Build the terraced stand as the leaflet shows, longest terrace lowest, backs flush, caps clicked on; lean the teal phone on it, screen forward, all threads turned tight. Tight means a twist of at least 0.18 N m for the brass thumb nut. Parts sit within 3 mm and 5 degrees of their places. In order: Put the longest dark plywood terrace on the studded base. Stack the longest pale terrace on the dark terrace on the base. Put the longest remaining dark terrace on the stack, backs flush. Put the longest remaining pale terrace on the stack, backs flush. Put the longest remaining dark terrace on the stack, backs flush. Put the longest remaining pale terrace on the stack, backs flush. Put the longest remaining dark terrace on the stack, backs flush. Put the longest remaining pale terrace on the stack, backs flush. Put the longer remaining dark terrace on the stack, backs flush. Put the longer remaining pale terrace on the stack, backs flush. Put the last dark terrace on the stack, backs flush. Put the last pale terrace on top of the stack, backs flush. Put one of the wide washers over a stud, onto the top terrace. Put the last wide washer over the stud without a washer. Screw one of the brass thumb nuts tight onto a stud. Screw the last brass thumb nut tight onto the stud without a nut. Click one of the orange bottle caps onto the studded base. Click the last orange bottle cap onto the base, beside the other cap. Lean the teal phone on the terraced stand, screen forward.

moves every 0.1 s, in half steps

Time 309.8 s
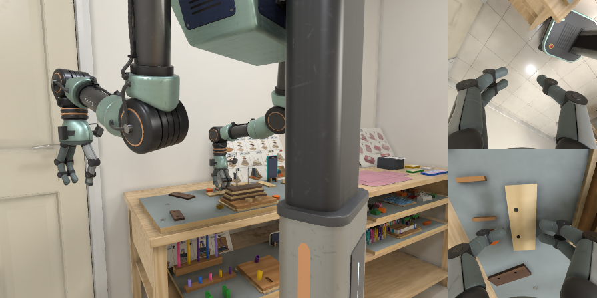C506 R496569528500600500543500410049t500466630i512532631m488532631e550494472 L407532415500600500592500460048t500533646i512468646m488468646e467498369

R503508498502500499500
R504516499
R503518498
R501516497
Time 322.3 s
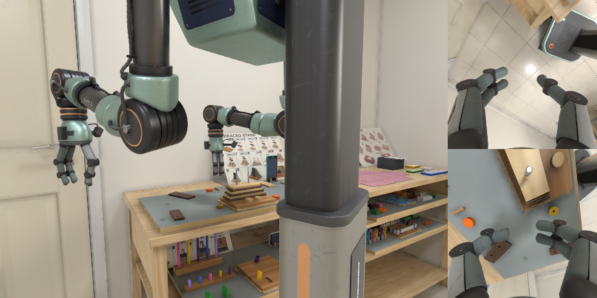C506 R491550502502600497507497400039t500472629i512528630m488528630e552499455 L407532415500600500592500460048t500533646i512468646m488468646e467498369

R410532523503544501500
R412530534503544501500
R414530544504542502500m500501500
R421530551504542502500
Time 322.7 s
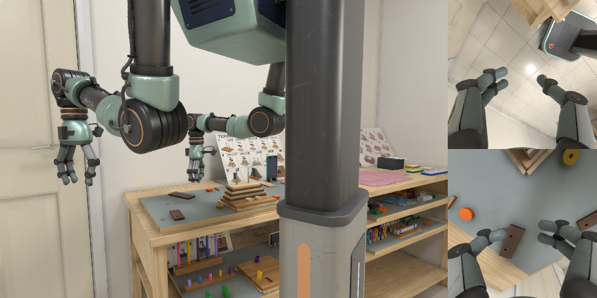C506 R472557509501600498475498403046t500468630i512531631m488531631e532497459 L407532415500600500592500460048t500533646i512468646m488468646e467498369

R424532555504544502500
R433534551503542501500
R442536543503540501500
R464536526502532503500
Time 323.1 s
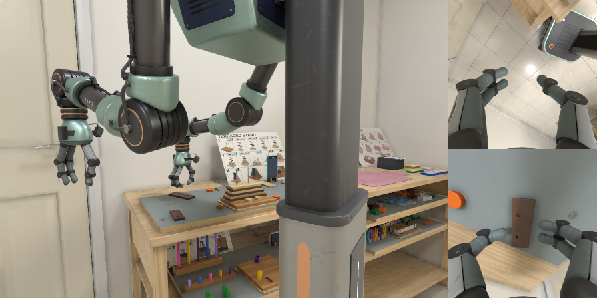C506 R456565520501600499447500415047t500467630i512531631m488531631e515488470 L407532415500600500592500460048t500533646i512468646m488468646e467498369

R486530512502520503500
R501518502501510502500
hold
hold
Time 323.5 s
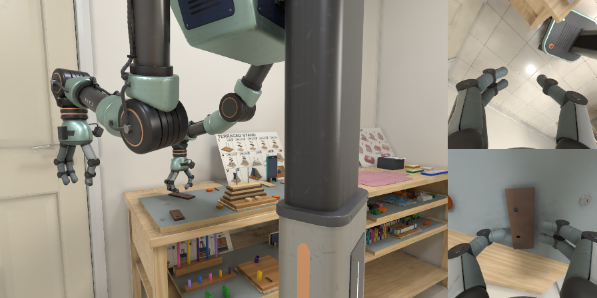C506 R454569521500600500439500421047t500467630i512531631m488531631e512486472 L407532415500600500592500460048t500533646i512468646m488468646e467498369

hold
R502508499
R503518498
R503520498
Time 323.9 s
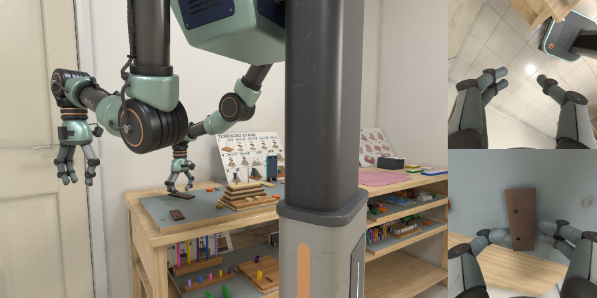C506 R455571521500600500439500421047t500467630i512531631m488531631e512485473 L407532415500600500592500460048t500533646i512468646m488468646e467498369

R503516498
R501512497
R501508497
R501504497
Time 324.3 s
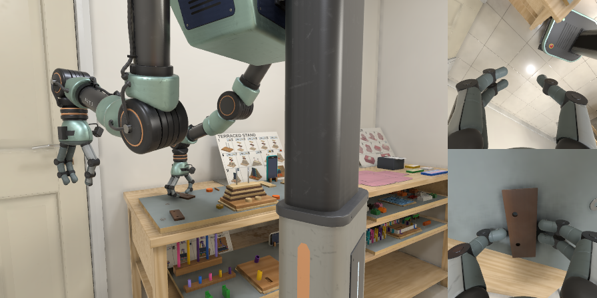C506 R455575521500600500439500421047t500467630i512531631m488531631e510484474 L407532415500600500592500460048t500533646i512468646m488468646e467498369

R502500499
hold
Rt500503500i500496500m500496500
Rt500504500i500495500m500495500
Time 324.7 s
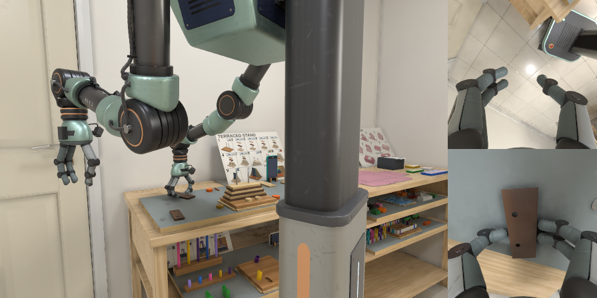C506 R455575521500600500439500421044t500469630i512530631m488530631e510484474 L407532415500600500592500460048t500533646i512468646m488468646e467498369

Ri500495500m500495500
Rt500503500i500495500m500495500
Rt500504498i500498499m500497499
Rt500510496i500494497m500493497
Rt500515493i500489495m500489495
Rt500516493i500488495m500488494
Rt500516493i500487495m500487495
